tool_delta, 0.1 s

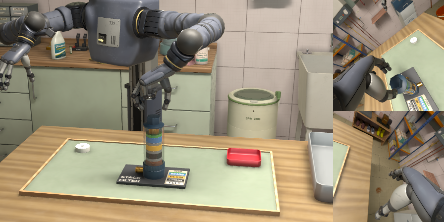R -509 452 1604, 0 100 0, -58 0 -81, 96, tips 15 -12 123, 21 106 124, 4 106 125, -13 107 122, -28 104 102. L -38 450 1351, 0 100 0, 100 0 -8, 52, tips 15 -13 124, 24 -80 125, 6 -81 126, -10 -40 66, -22 -39 60. Base. Camera 693, 0 33 95, 100 0 0

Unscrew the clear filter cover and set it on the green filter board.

L500501506500500508501t500500500i500500500m501500499r500500500l500500499 B500500500
